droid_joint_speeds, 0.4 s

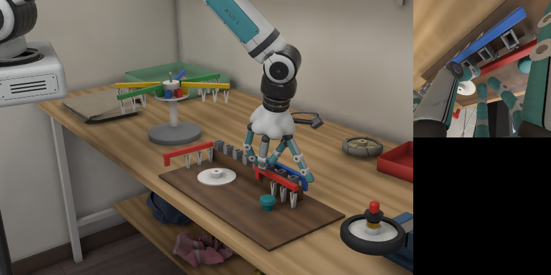R joints 30 57 82 13 51 130, 582 -245 871, -5 23 -97, -98 -20 0, 19, tips 0 -18 146, 112 -36 131, 10 14 146, -10 14 146, -113 -36 129. Torso joints 770. Base. Camera 73 -1281 1387, 31 88 -36, 94 -35 -5

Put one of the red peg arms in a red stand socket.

[0.00, 0.09, -0.05, 0.01, -0.05, -0.02, 0.88, 0.000, 0.000, 0.000, 0.000, 0.000, 0.000, 0.000, 0.000, 0.000, 0.000, 0.000, 0.000, 0.000, 0.000, 0.000, 0.000, 0.000, 0.000, 0.000]
